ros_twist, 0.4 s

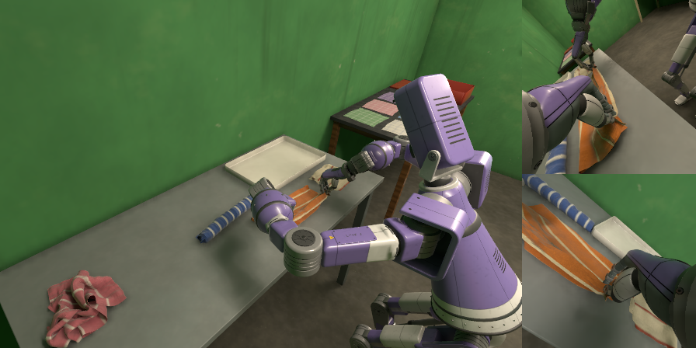R 481 -90 905, 4 0 -100, 100 7 4, 0, tips 17 47 121, 23 58 125, 3 52 124, -12 51 122. L 495 184 911, -1 -7 -100, 11 99 -7, 0, tips 13 -41 124, 21 -47 125, 4 -49 126, -13 -47 122. Base. Camera 18 922 1702, 53 -64 -56, -75 -66 5

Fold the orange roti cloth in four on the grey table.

right_twist: {linear: {x: 0.036, y: 0.000, z: 0.108}, angular: {x: 0.02, y: -0.06, z: 0.08}}
right_gripper: {position: 0.000}
right_thumb: {thumb_x: 0.000, thumb_y: 0.000, thumb_z: 0.000}
right_index: {index_x: 0.000, index_y: 0.000, index_z: 0.000}
right_middle: {middle_x: 0.000, middle_y: 0.000, middle_z: 0.000}
right_ring: {ring_x: 0.000, ring_y: 0.000, ring_z: 0.000}
left_twist: {linear: {x: 0.016, y: 0.001, z: 0.124}, angular: {x: -0.16, y: 0.03, z: 0.14}}
left_gripper: {position: 0.000}
left_thumb: {thumb_x: 0.000, thumb_y: 0.000, thumb_z: 0.000}
left_index: {index_x: 0.000, index_y: 0.000, index_z: 0.000}
left_middle: {middle_x: 0.000, middle_y: 0.000, middle_z: 0.000}
left_ring: {ring_x: 0.000, ring_y: 0.000, ring_z: 0.000}
cmd_vel: {linear: {x: 0.000, y: 0.000}, angular: {z: 0.000}}
